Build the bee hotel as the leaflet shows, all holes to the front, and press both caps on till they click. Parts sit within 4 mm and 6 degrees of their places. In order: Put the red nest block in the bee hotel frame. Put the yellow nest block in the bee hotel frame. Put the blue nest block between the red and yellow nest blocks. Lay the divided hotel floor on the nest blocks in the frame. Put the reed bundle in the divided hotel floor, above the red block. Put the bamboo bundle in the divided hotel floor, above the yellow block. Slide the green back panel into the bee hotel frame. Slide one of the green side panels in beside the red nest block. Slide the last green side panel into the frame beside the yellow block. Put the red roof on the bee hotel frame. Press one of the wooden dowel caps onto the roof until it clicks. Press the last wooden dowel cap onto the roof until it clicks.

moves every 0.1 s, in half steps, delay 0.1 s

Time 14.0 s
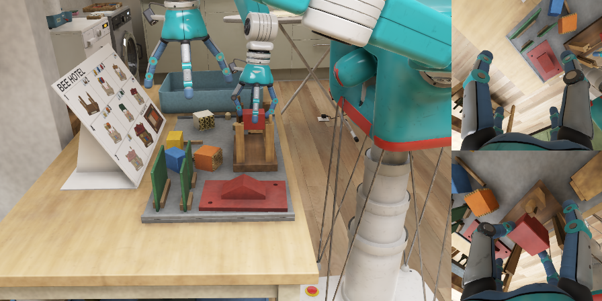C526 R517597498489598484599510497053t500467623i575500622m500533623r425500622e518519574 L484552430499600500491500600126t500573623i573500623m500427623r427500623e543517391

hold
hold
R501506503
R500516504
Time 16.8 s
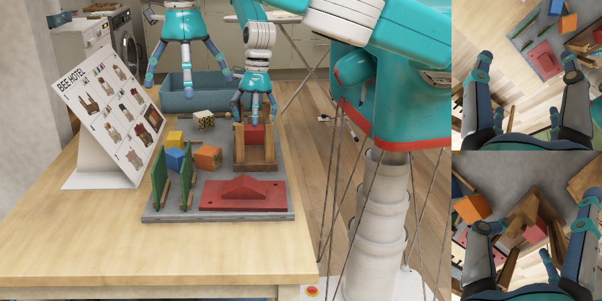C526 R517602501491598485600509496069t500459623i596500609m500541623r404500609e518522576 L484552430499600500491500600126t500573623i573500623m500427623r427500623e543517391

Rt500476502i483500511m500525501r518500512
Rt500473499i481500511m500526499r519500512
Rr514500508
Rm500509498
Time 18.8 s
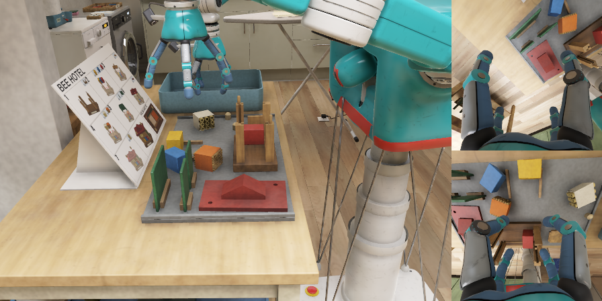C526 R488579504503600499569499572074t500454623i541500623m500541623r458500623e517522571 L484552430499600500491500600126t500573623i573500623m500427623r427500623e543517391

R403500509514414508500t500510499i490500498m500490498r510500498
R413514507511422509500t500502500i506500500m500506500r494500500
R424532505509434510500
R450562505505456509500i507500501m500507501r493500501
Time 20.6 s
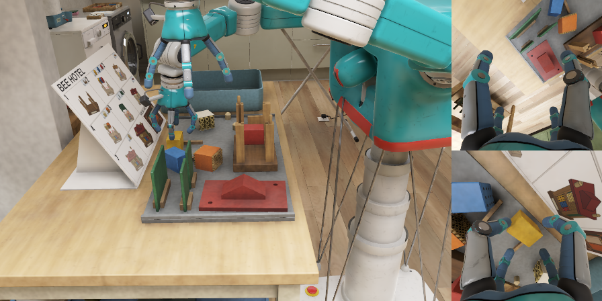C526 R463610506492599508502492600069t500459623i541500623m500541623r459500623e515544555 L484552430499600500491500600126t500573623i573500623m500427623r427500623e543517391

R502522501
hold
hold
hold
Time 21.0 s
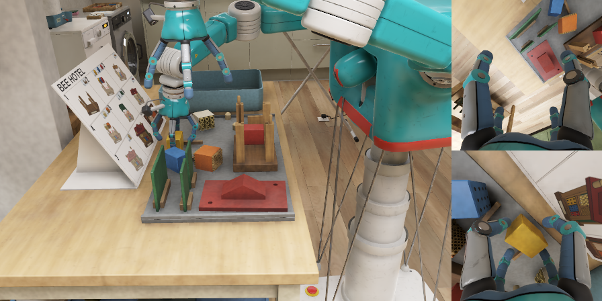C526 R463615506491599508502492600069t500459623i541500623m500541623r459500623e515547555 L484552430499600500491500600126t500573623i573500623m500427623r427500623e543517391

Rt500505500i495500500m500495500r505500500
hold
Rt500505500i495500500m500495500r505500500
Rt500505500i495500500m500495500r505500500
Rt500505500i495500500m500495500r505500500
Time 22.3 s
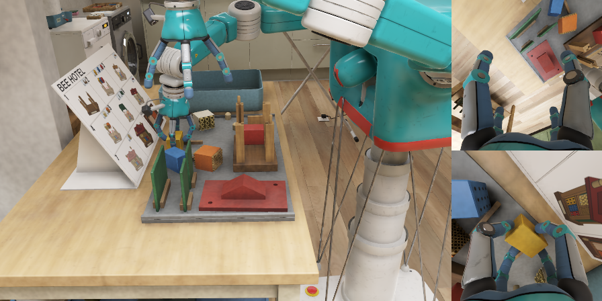C526 R463615506491599508502492600057t500465623i526500623m500535624r474500623e515547555 L484552430499600500491500600126t500573623i573500623m500427623r427500623e543517391

Rt500501500i499500500r501500500
Rt500508498i491500496m500489497r509500496
Rt500514496i482500492m500480494r518500492
Rt500518494i476500488m500475491r523500488
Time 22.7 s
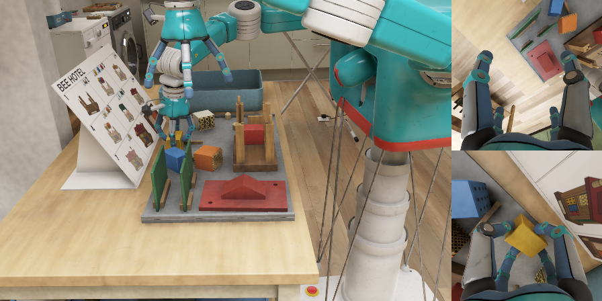C526 R463615506491599508502492600054t500466623i524500623m500534623r477500623e515547555 L484552430499600500491500600126t500573623i573500623m500427623r427500623e543517391

Ri477500489
R503492499i478500489
R502484501r522500489
R500462500
R500436500
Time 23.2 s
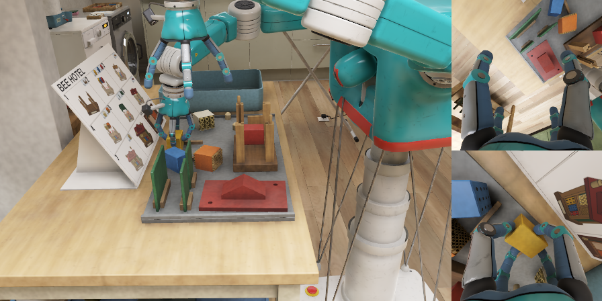C526 R463614506491599508502492600053t500467623i523500623m500533623r477500623e515546555 L484552430499600500491500600126t500573623i573500623m500427623r427500623e543517391

R502416501
R504408500
R507418499500504500500
R515434495500510500500
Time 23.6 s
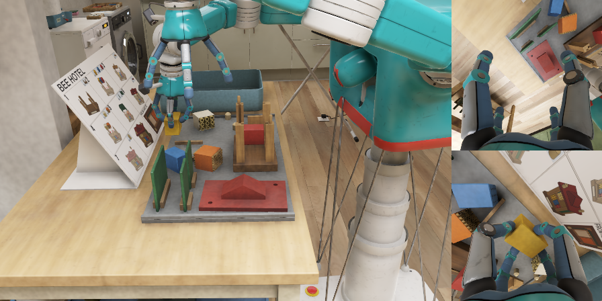C526 R463599506491599508502492600053t500467623i523500623m500533623r477500623e515538556 L484552430499600500491500600126t500573623i573500623m500427623r427500623e543517391

R536456487500528500500
R564478477500554500500e505470504
R588492467500574500500e506474502
R600498464500584500500e507474499
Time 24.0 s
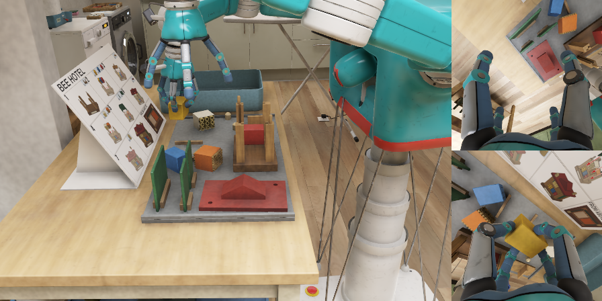C526 R471589503493599510523492597053t500467623i523500623m500533623r477500623e516530557 L484552430500600500491500600126t500573623i573500623m500427623r427500623e543517391

R602498463498588499500e506478492
R602496463498588499500
R602496463498588499500
R604496464500588500500
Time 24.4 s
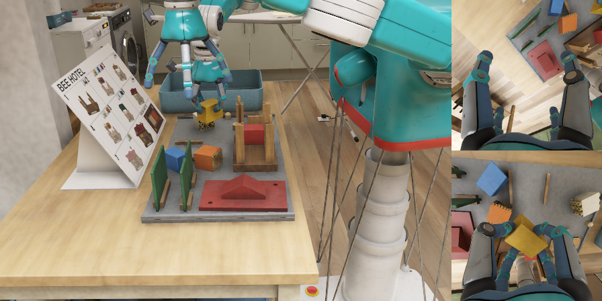C526 R492589495499599512576493565053t500467623i523500623m500533623r477500623e517525556 L484552430500600500491500600126t500573623i573500623m500427623r427500623e543517391

R597500465500584500500
R587506469501576498500
R563520479499556497500
R533540488500530500500
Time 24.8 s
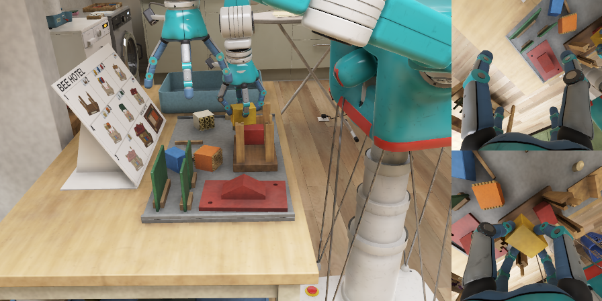C526 R512590488506599511599493511053t500467623i523500623m500533623r477500623e519521552 L484552430499600500491500600126t500573623i573500623m500427623r427500623e543517391

R512540497500512500500
R504520500
hold
hold
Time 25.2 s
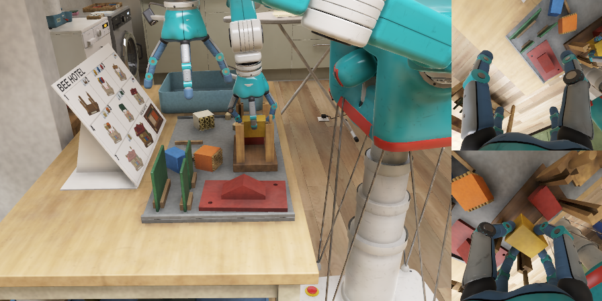C526 R517597486508599510600492496053t500467623i523500623m500533623r477500623e519524550 L484552430499600500491500600126t500573623i573500623m500427623r427500623e543517391

hold
hold
R501506498
R500516496
R501532492497498501500
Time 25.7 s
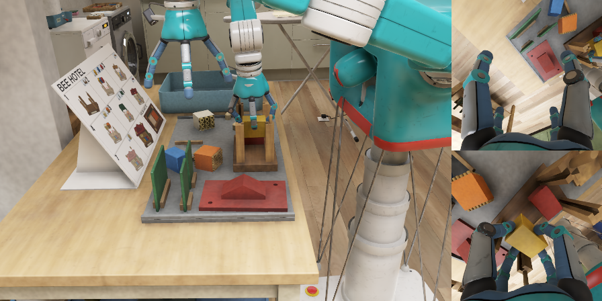C526 R517598486508599509600493497053t500467623i523500623m500533623r477500623e519525550 L484552430499600500491500600126t500573623i573500623m500427623r427500623e543517391

R500542489
R500542489
R500534489499500502500
R501522492m500476491r521500490
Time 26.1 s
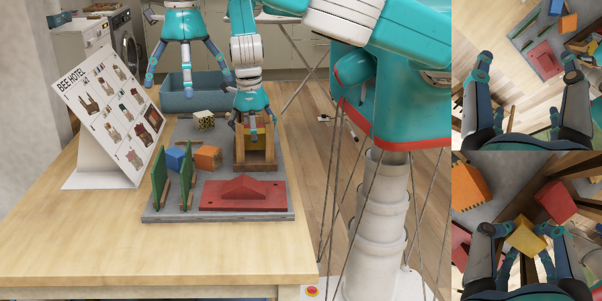C526 R516606484507599508600493498053t500467623i523500623m500533623r477500623e518530547 L484552430499600500491500600126t500573623i573500623m500427623r427500623e543517391

R502510494
R503502499
hold
hold
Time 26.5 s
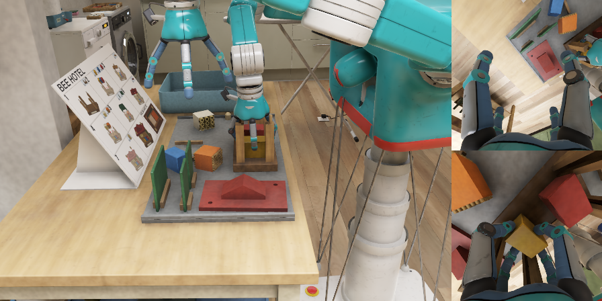C526 R516610483507599508600494498053t500467623i523500623m500533623r477500623e518532546 L484552430499600500491500600126t500573623i573500623m500427623r427500623e543517391

hold
Li504500498r496500498
Li511500494r489500494
Li516500491r484500491
Li519500488r481500488
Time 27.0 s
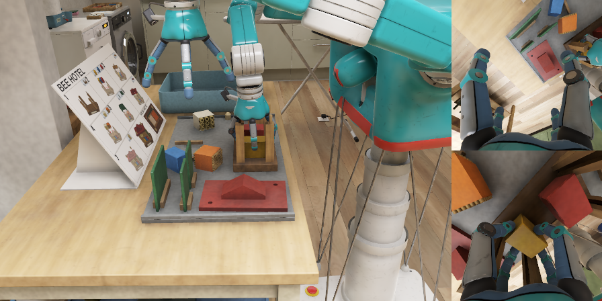C526 R516610483507599508600494498053t500467623i523500623m500533623r477500623e518532546 L484552430499600500491500600126t500573623i579500620m500427623r421500620e543517391

hold
Li508500494r492500494
Li504500497r496500497
hold
Rt500513496i484500493m500482494r516500493 Lt500496500m500504500
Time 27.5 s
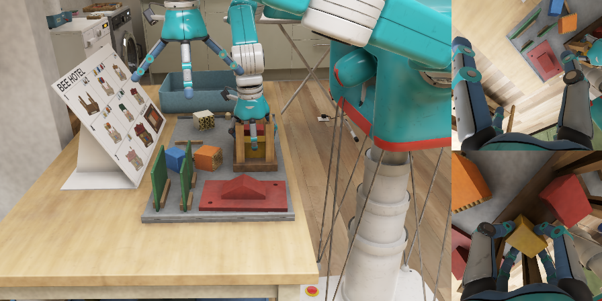C526 R516610483507599508600494498053t500467623i523500623m500533623r477500623e518532546 L484552430499600500491500600126t500573623i596500609m500427623r404500609e543517391

Rt500504499i494500498m500493499r506500498 Lt500488500m500512500
Rt500499500i501500500m500501500r499500500 Lt500488500m500512500
R500494500t500498500i502500500m500502500r498500500 Lt500490500m500511500
R500492500t500497500i503500500m500503500r497500500 Lt500493500m500511500
R502488501t500496500i504500500m500504500r496500500 Lt500495500m500511500
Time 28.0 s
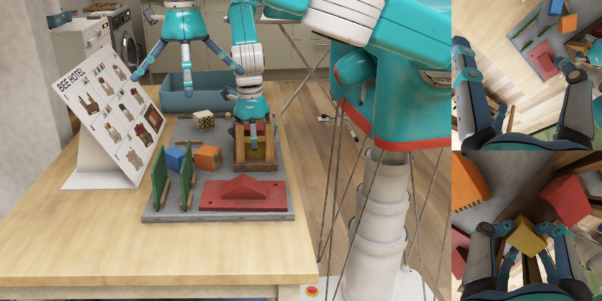C526 R516609483507599508600493498057t500465623i525500623m500535623r475500623e518532546 L484552430499600500491500600107t500560623i596500609m500440623r404500609e543517391

R502478501t500492500i515500500m500509500r484500500 L501498503t500495500m500511500
R502452501t500495500m500506500 L500506511499496502500t500494500m500511500
R503426503m500502500 L495518522498490504500t500493500m500505500
R503412523 L486540548499480508500t500492500m500505500
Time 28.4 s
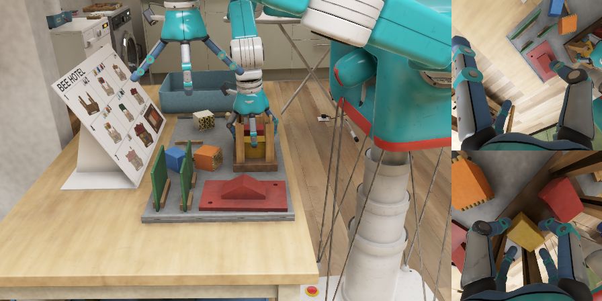C526 R516604483507599508600494498070t500459623i536500623m500542623r464500623e518529547 L484552431499600500489500599087t500553624i596500609m500453624r404500609e543517392

R502412551499500502500m500499500 L477560575499472513500t500492500m500504500
R501426585497500503500i501500500 L472574592498466514500t500501500m500501500
R504442610497500503500 L472580597496462514500t500495499i499500500m500514497r501500500e463524562
R505452622497500503500 L472580597496462514500t500497500i501500499m500501500r499500499e462524575
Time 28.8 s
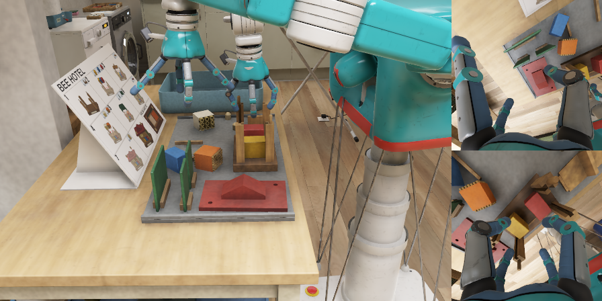C526 R516587493505600507600495498070t500458623i541500623m500541623r459500623e519518559 L479565445492600498471500596074t500545624i596500609m500457624r404500609e537521398

R504454623497498503500 L470580596496462516500t500492499i500500499m500510499r500500499
R504456623497498501500 L470580596494462515500t500498500i503500497m500495501r498500498
R503456623497500501500 L471578594493462512500r497500497
R502456624497500503500e560484625 L474566582493468510500i502500498r498500498
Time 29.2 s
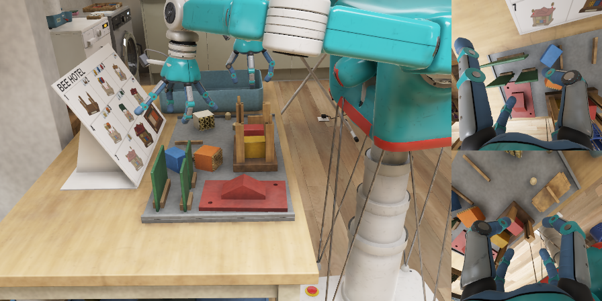C526 R517578519503600504600497499070t500458623i541500623m500541623r459500623e524512587 L472583465484598490445499583062t500540623i593500611m500465623r407500611e529528417

R503456623497500503500 L480550563495474511500
R505460611 L490528535497484507500
R504466593499500502500 L496510514i502500498r498500498
R502478557 Li502500498r498500498
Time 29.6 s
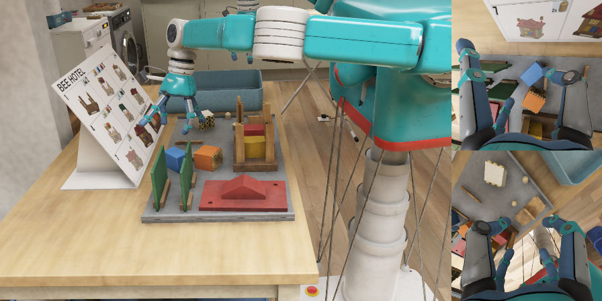C526 R518569545501600501600499499070t500458623i541500623m500541623r459500623e538510613 L467594479480597483430498571068t500541623i593500612m500459623r408500612e527535435

R502488527 Li502500498r498500498
Li502500498r498500498
Li502500498
hold
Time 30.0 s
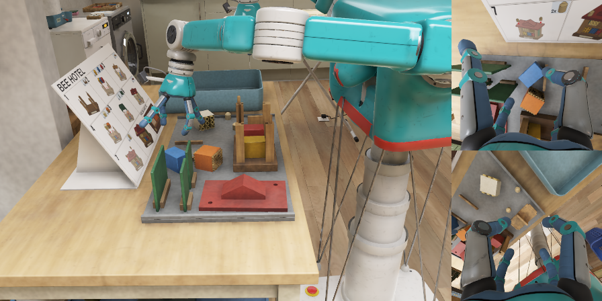C526 R518566552501600501600499499070t500458623i541500623m500541623r459500623e544510619 L467595479480596483430498571068t500541623i591500613m500459623r409500613e527535436

hold
L503512499i504500497r496500497
L501530498500498500500
L500550500
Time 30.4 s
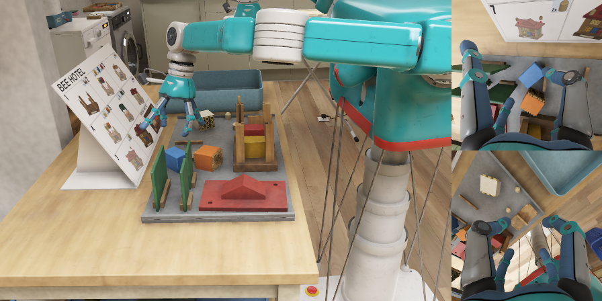C526 R518566552501600501600499499070t500458623i541500623m500541623r459500623e543510619 L467597479480597483430498571068t500541623i591500613m500459623r409500613e527536435

L500558500i503500497r497500497
L502560501i503500497r497500497
L502552501502500501500i503500497r497500497
L503538499
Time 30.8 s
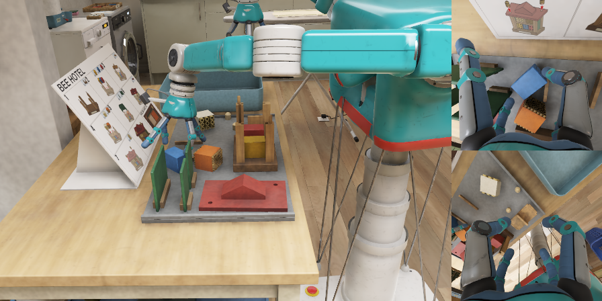C526 R518566552501600501600499499070t500458623i541500623m500541623r459500623e543510619 L467609479481597483429498571068t500541623i593500611m500459623r407500612e526543437

L502522501
L502508501
hold
hold
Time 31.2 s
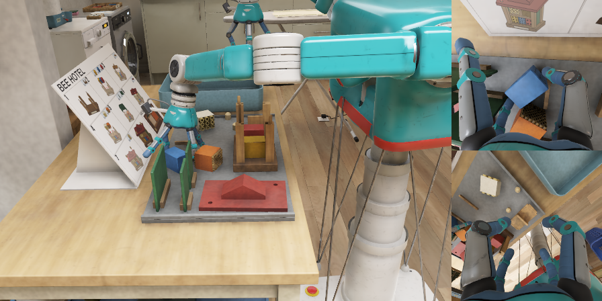C526 R518566552501600501600499499070t500458623i541500623m500541623r459500623e543510619 L467614479480597483429498571068t500541623i593500611m500459623r407500611e527546437

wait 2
Lt500495500m500505500r497500497
hold
Lt500495500m500505500
Lt500495500m500505500
Lt500495500m500505500
Lt500495500m500505500
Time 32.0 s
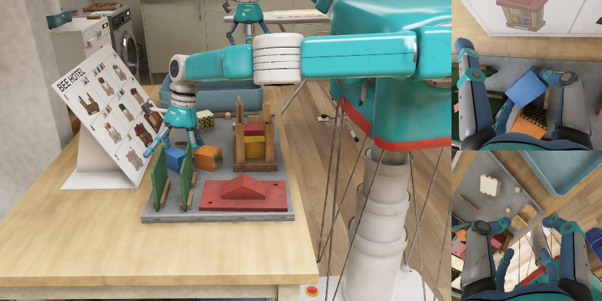C526 R518566552501600501600499499070t500458623i541500623m500541623r459500623e543510619 L467614479480597483429498571058t500535623i593500611m500464623r407500612e527546437

Lt500496499i503500498m500506499r497500497
Lt500490497i501500499m500515495r499500499
Lt500484494i497500502m500524491r502500501
Lt500484494i495500504m500525491r504500503
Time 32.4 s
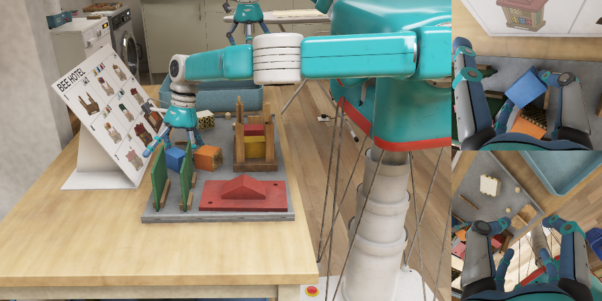C526 R518566552501600501600499499070t500458623i541500623m500541623r459500623e543510619 L467614479480597483429498571053t500533623i594500610m500466623r408500612e527546437

L502492501t500483494i495500504m500525491r504500503
L502484501i495500504r503500502
L502462501i494500504
L503436499i494500504
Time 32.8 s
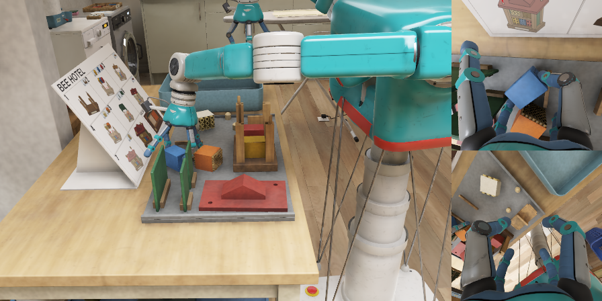C526 R518566552501600501600499499070t500458623i541500623m500541623r459500623e543510619 L467612479480597483429498571052t500532623i588500615m500466623r416500618e526546437

L501418498i494500504r499500499
L500410500i494500503
L502408501
L500410500
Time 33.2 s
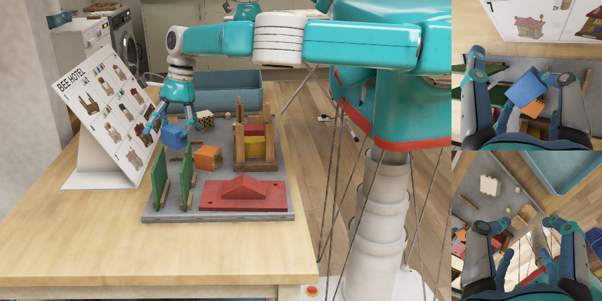C526 R518566552501600501600499499070t500458623i541500623m500541623r459500623e543510619 L467595479480597483429498571052t500532623i581500619m500466623r419500620e527537435

L506424500500508500500i496500502
L518444503498522499500
L536466507498544499500
L552484511500566500500
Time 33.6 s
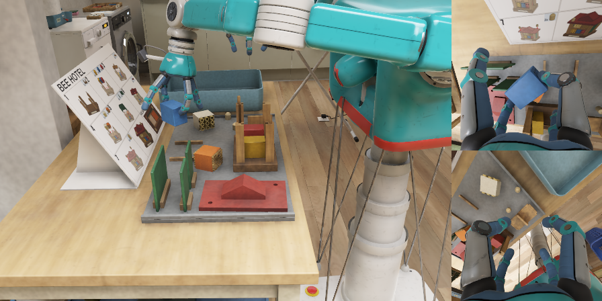C526 R518567552501600501600499499070t500458623i541500623m500541623r459500623e543510619 L469581480479597485438498578052t500532623i577500621m500466623r419500620e528529434

L560494512500580500500
L564498512501586498500
L564498514501586498500
L564498514500586500500
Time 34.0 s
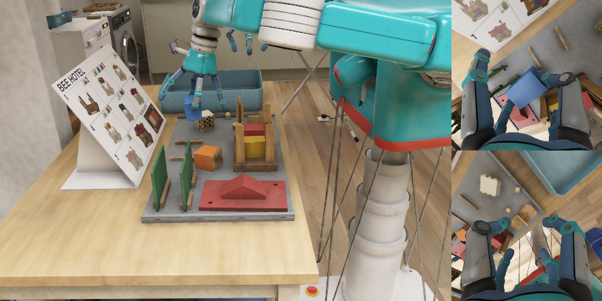C526 R518566552501600501600499499070t500458623i541500623m500541623r459500623e543510619 L481581483474597500492498600052t500532623i576500622m500466623r419500620e529526420

L564496514500586500500
L562496513501586498500
L562496513500586500500
L562498513500586500500
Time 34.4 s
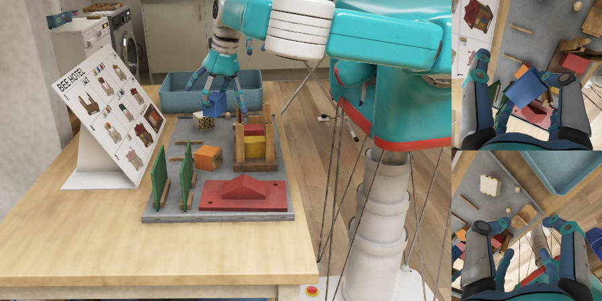C526 R518566552501600501600499499070t500458623i541500623m500541623r459500623e543510619 L494580486479597515553498585052t500532623i576500622m500466623r419500620e531527411

L562496513500586500500
L561498515498586499500
L559498514500584500500
L557500513500580500500
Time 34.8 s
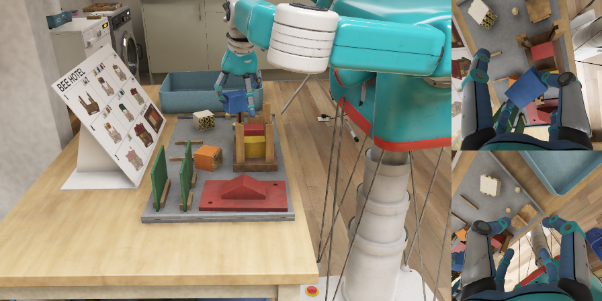C526 R518566552501600501600499499070t500458623i541500623m500541623r459500623e543510619 L508581489491597524593499537052t500532623i576500622m500466623r419500620e532530406

L545516510500564500500
L527542507500540500500e495528502
L514558504500518500500e495530502
L506558500e497528503
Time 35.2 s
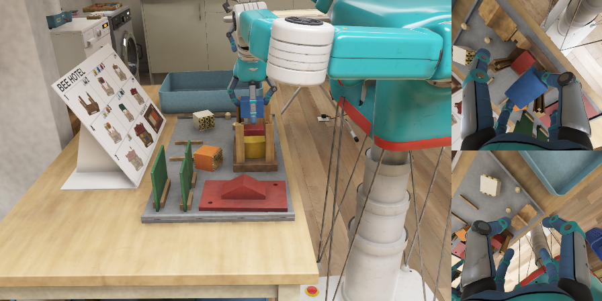C526 R518566552501600501600499499070t500458623i541500623m500541623r459500623e543510619 L516587491501597526600499497052t500532623i576500622m500466623r419500620e531535406

L504544500e497528501
L502518501500500500500e499514497
Re502496501 L500504500e499504502
hold
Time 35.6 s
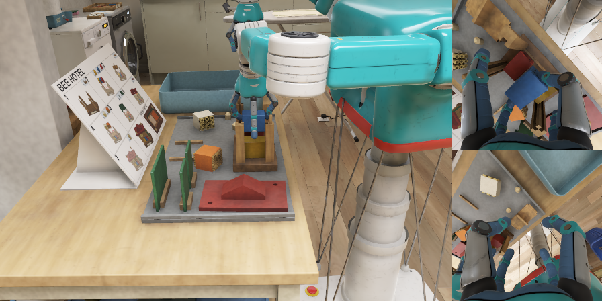C526 R518567552501600501600499499070t500458623i541500623m500541623r459500623e543511619 L516595491502597526600499496052t500532623i576500622m500466623r419500620e530541406

hold
hold
hold
hold
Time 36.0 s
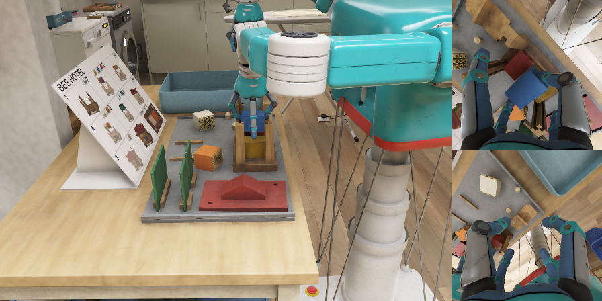C526 R518567552501600501600499499070t500458623i541500623m500541623r459500623e544510619 L516595491502597526600499496052t500532623i576500622m500466623r419500620e530540406

hold
L504502502500498500500
L504508502
L504510502
L502508501
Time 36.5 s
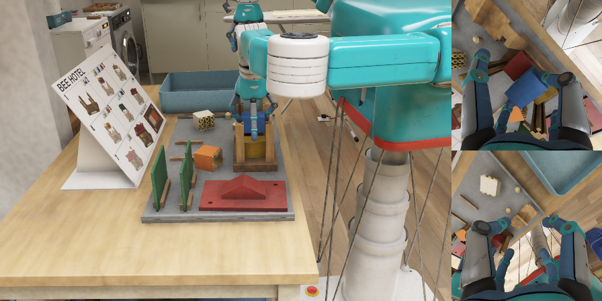C526 R518566552501600501600499499070t500458623i541500623m500541623r459500623e544510619 L516596491502597526600499497052t500532623i576500622m500466623r419500620e530541407

L502514501
L503522499
L503532499
L502538501
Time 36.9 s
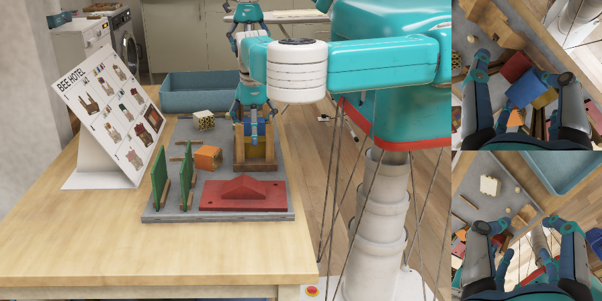C526 R518566552501600501600499499070t500458623i541500623m500541623r459500623e544510619 L516601491502597526600499497052t500532623i576500622m500466623r419500620e530543407

L502534501
L502526501
L502516501
L503508499
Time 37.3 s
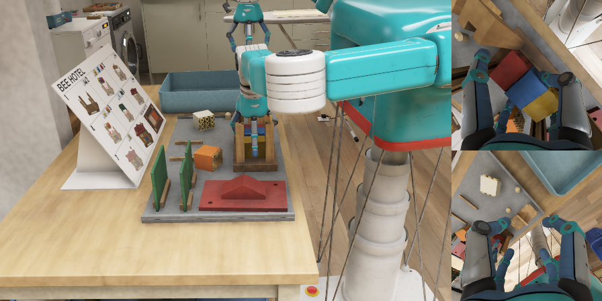C526 R518566552501600501600499499070t500458623i541500623m500541623r459500623e544510619 L516608491502597526600499497052t500532623i576500622m500466623r419500620e530548407

hold
hold
hold
R503506497500492500500t500497500i504500500m500503500r496500500 Lt500491498m500513497r498500499
R504518495500478500500 L502496501t500501500m500501500r499500500
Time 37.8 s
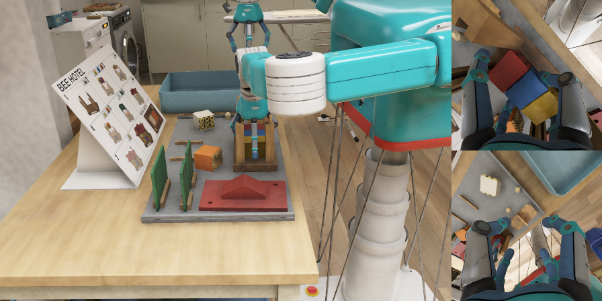C526 R518566552501600501600499499070t500458623i541500623m500541623r459500623e544510619 L516609491501597526600499497052t500532623i576500622m500466623r419500620e530548407

R507542488500454500500m500503500r497500500 L502494501t500502500m500499500
R510562482499432502500 L502492501t500503500m500498500
R511574479500418500500 L502488501t500503500m500497500r501500500
R511576479500414500500 L500478500t500506500i506500497m500494500r496500497
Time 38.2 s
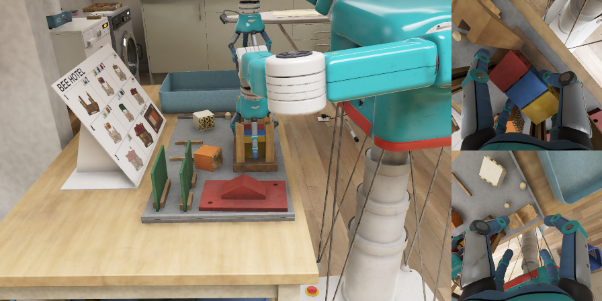C526 R519575550500600501595499530075t500456623i544500623m500544623r456500623e540514618 L516608491502597526600499497057t500535623i576500622m500464623r419500620e530548407

R512578477498414499500e467536480 L499452497i512500493r490500493
R512578477498414499500 L492424492t500504500m500497500r489500493
R511576479499414502500 L472412473496498500500i511500493r489500492
R511576479499416502500 L450416453491498501500i510500493r493500494
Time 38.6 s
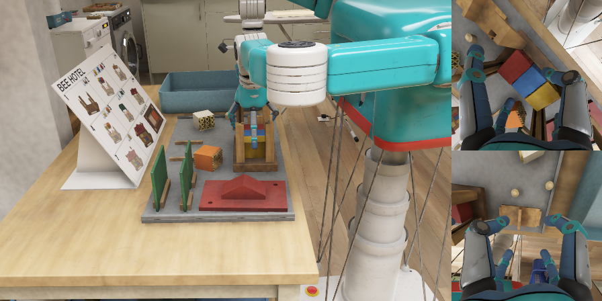C526 R521592545501600501559499581075t500456623i544500623m500544623r456500623e533522614 L515599491501597526600499497068t500540623i585500617m500459623r412500615e530543406

R510566482500426500500 L430428434488500502500i508500494r495500496
R509552484500442500500 L420440421487500501500
R506528492500466500500 L414446416487500501500
R503508497500486500500 L413448418487500501500
